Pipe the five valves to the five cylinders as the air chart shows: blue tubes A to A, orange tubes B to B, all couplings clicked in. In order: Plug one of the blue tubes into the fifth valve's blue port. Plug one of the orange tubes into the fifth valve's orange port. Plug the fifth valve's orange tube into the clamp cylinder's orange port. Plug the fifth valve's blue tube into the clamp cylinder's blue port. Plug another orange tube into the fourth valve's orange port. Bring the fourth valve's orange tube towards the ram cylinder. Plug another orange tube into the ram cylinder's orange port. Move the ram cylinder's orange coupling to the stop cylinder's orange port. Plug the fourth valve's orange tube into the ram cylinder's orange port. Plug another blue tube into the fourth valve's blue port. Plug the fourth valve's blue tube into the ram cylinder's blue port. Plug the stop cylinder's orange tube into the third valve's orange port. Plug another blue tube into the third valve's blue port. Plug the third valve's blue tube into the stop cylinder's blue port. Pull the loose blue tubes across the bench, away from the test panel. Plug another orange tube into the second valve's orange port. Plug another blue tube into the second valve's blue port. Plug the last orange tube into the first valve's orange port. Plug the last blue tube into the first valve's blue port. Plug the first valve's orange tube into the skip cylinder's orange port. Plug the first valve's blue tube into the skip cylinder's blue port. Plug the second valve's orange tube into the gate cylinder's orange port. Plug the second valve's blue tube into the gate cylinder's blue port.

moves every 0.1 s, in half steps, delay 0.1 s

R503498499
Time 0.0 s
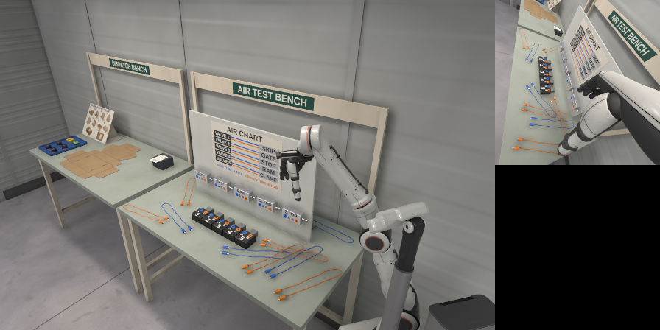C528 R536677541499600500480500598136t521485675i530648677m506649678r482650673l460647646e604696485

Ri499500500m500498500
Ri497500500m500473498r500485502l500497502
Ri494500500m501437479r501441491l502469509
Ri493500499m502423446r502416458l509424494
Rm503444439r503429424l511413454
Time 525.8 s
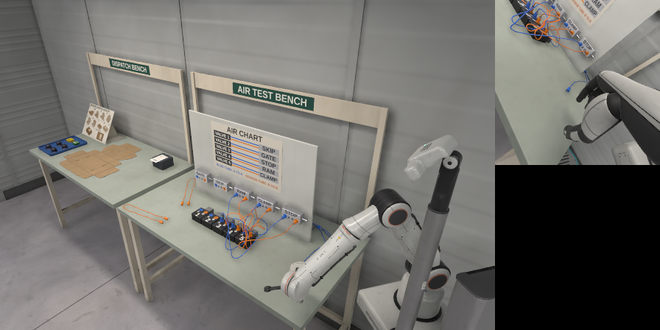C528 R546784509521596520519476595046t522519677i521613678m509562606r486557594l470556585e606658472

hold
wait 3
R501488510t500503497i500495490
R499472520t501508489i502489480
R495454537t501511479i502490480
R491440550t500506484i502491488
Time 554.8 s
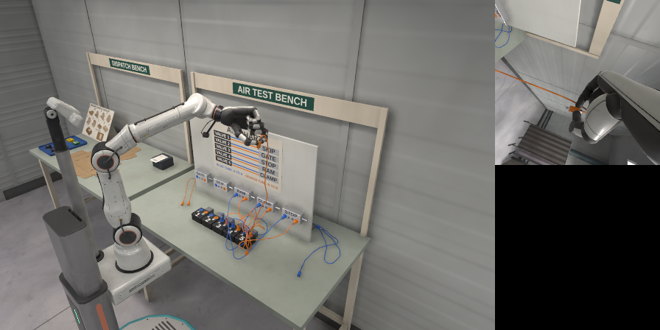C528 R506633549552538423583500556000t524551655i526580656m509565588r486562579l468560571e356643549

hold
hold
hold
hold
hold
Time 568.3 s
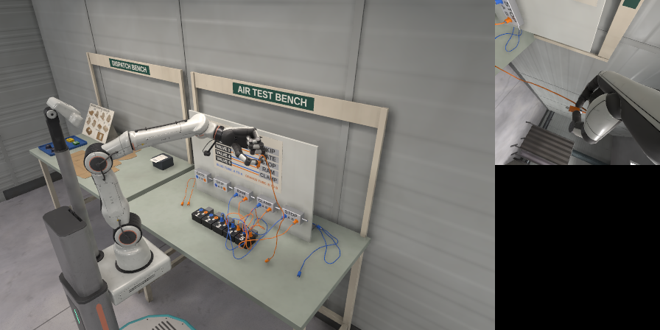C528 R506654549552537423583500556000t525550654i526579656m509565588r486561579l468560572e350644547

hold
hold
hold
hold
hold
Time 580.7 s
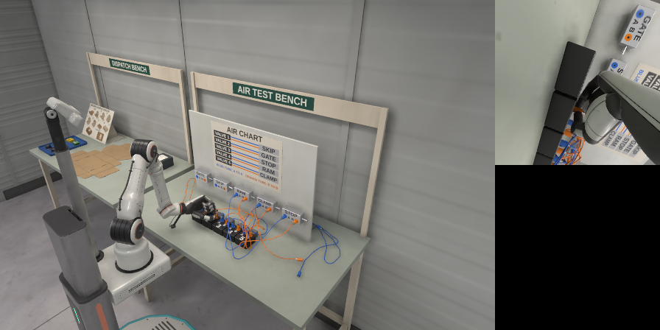C528 R450788648591533476526497596001t521551654i526582657m509565589r486562579l469559572e376663604

R496498499t501490501i499510500m500498506r500498505l501498505
R489498501t501492501i498511500m500499508l500498504
R476498504t502495501i499508500m500499508r500497510l501497508
R468496508i500501500m500500509r499500506l501499505
R462488508m500499508r499501505
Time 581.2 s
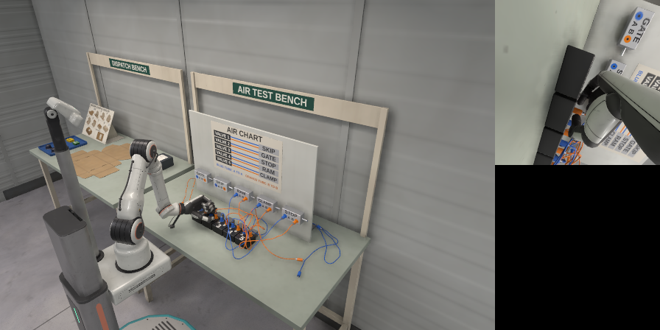C528 R447788648591533476526497596015t523542655i524593657m509563596r486559585l469557577e375663605

R462476508t501500500m500499507r500500503l500500502
R469462506m500500503l500500502
R479454504m500500502r500499502l500500502
R490458500r500499502l501500503
R496470499
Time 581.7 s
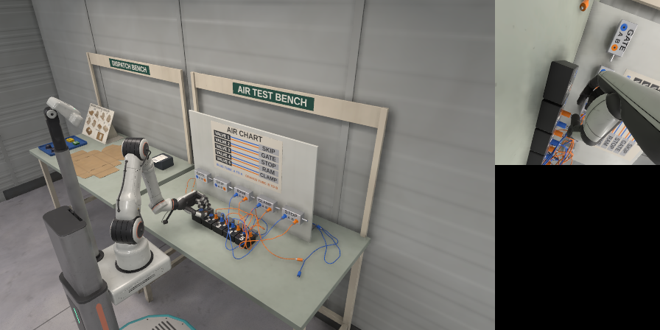C528 R439781651591533476526497596014t524542655i525592657m509562605r486559591l469556582e368658600

R498484499
Rr500499501
hold
hold
R497482500
R494464501
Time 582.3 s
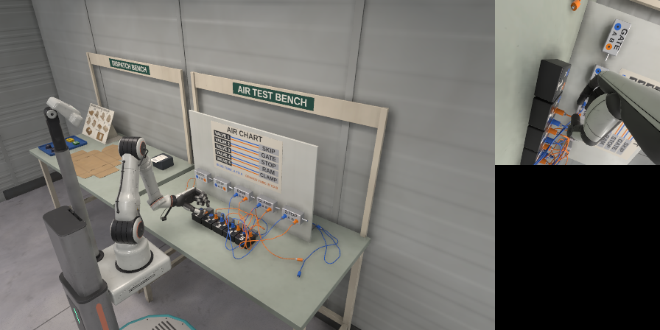C528 R438777651591533476527497596014t524542655i525592657m509562606r486557594l470556584e367656596

R493444499
R493430499
R493418499
R496416499
R498428499
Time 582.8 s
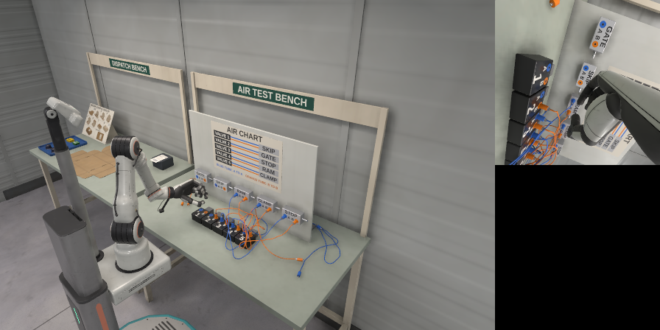C528 R436764651591533476526497596014t524542655i525592657m509562606r486557594l470556584e364648580

R500446497
R501470498
R501488498
R501496498
hold
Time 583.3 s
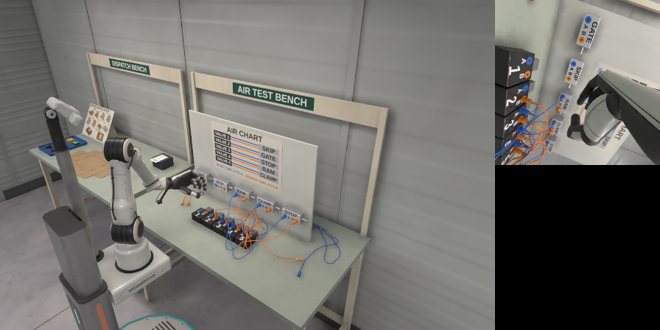C528 R436749651591533476526497596014t524542655i525592657m509562606r486557594l470556584e363645568

hold
B501498500
B503490501
B506479502
B509469503
B512459503
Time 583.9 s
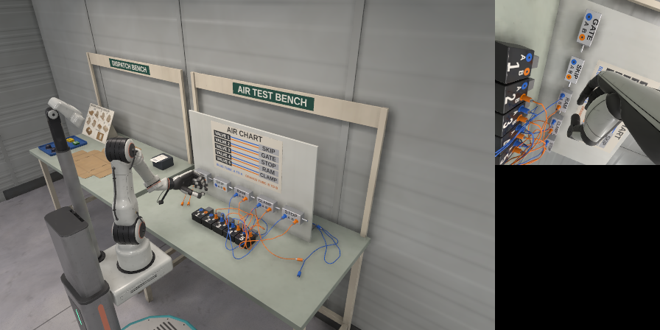C528 R439749650591533476526497596014t524542655i525592657m509562606r486557594l470556584e366645566

B514451504
B516444505
B517439506
B518436506
B518437505
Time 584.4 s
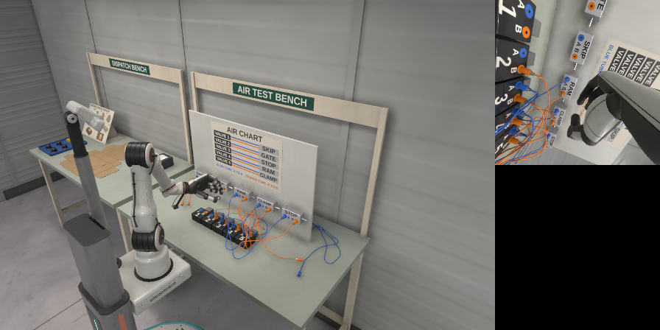C528 R462749638592533478525497597014t524542655i525592657m509562606r486557594l470556584e391645553

B519437506
B518439506
B516445505
B514450504
B512460503
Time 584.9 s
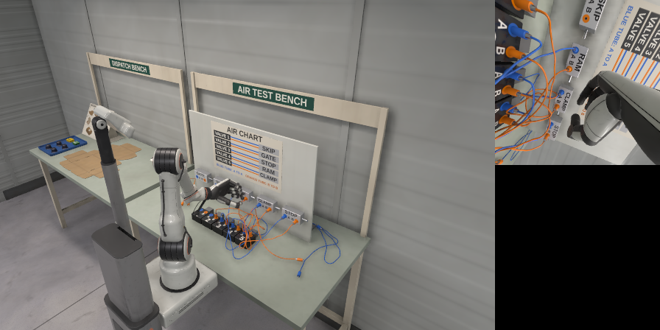C528 R491749624592533480523497597014t524542655i525592657m509562606r486557594l470556584e421645538

B509468503
B506479502
B503490501
hold
hold
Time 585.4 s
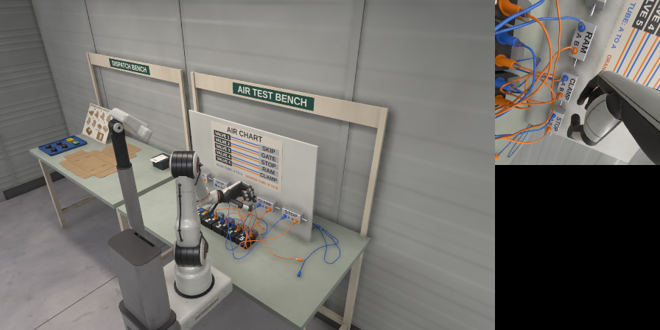C528 R504749618592533481522497598014t524542655i525592657m509562606r486557594l470556584e435645531

hold
hold
R508490491497498506500
R513482485495494512500
R518474476495490517500
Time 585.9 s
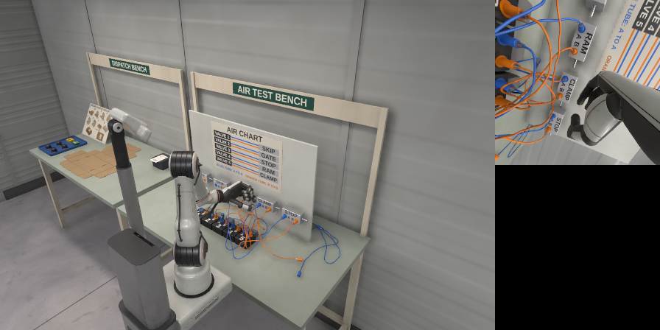C528 R504749618592534481521499598014t524542655i525592657m509562606r486557594l470556584e435645529

R524470470493488520500
R531466466491488525500
R529468464492486527500
R526472467493486526500
R525476472493488523500
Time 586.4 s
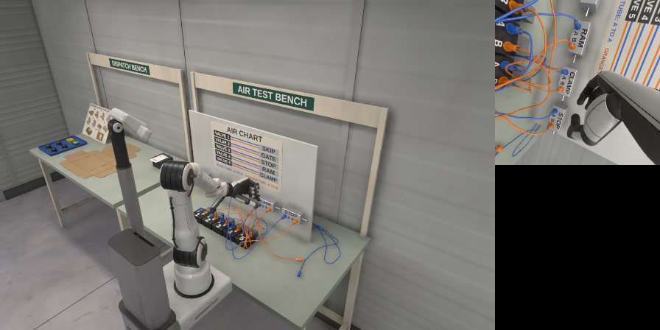C528 R510742611586550487510509599014t524542655i525592657m509562606r486557594l470556584e431644505

R521482476494492519500
R519484482495494514500
R513490485496496510500
R512492487498496509500
R512494487498496509500
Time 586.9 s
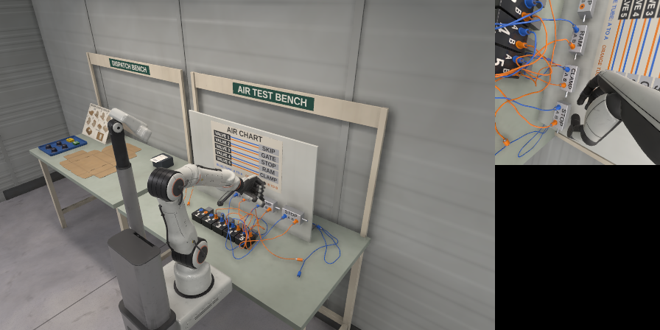C528 R515738605578562491499516599014t524542655i525592657m509562606r486557594l470556584e425645497

R511492488498496509500
R511494488498496509500
R511494488498496509500
R512496487496498507500
R511496488496498507500
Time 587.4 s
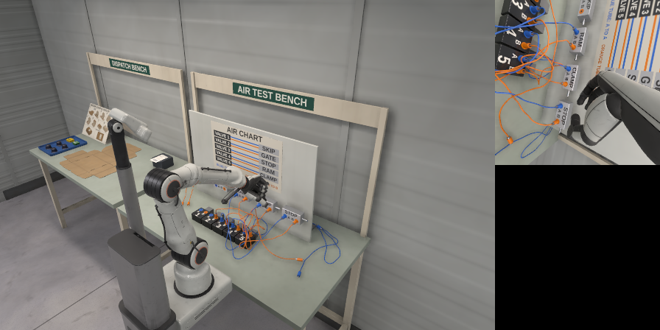C528 R518737602573568493493518598014t524542655i525592657m509562606r486557594l470556584e422646497

R512496487496496510500
R513494485496494510500
R515496484496494510500
R516496482495494512500
R521494479495492514500
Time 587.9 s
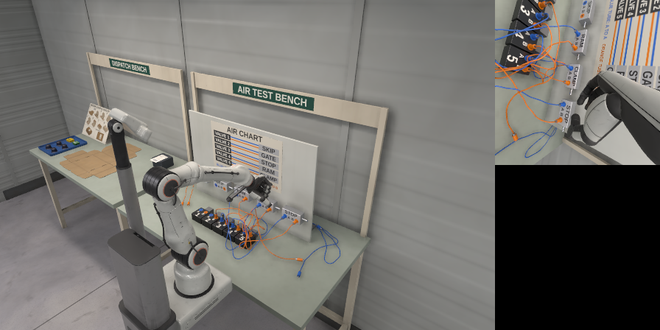C528 R520736598568573494487520597014t524542655i525592657m509562606r486557594l470556584e421646499

R527496473493490517500
R533498466491488522500
R537500461490486526500
R541502457489486528500
R544506454488486529500
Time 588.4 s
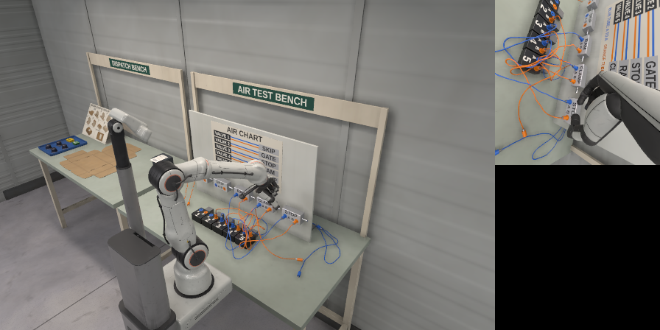C528 R527736591555584496473522594014t524542655i525592657m509562606r486557594l470556584e425644507

R545514452486486531500
R545520452486484531500
R544526451485484529500
R543532452485486529500
R541538454485486529500
